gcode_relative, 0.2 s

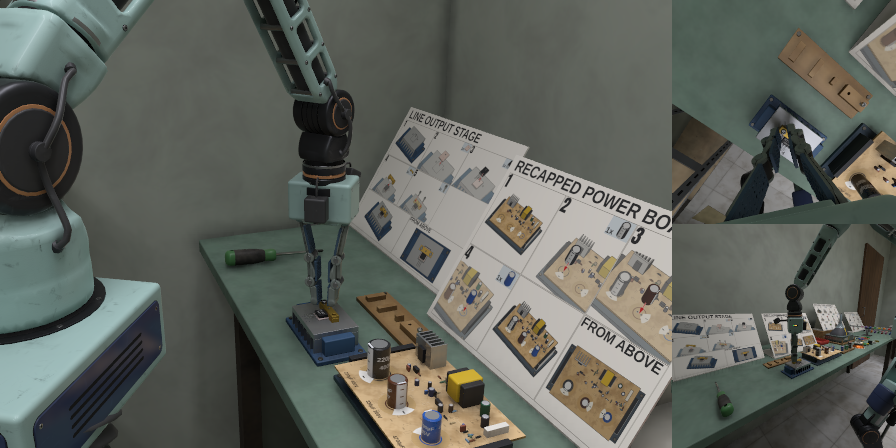R 484 -185 73, -1 -1 -100, -7 -100 1, 14. Base. Camera -444 -375 522, 93 17 -34, 19 -98 1

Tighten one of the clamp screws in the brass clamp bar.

G91 G1 X0.0 Y0.0 Z0.0 A0.1 B0.0 C6.5 S13.5
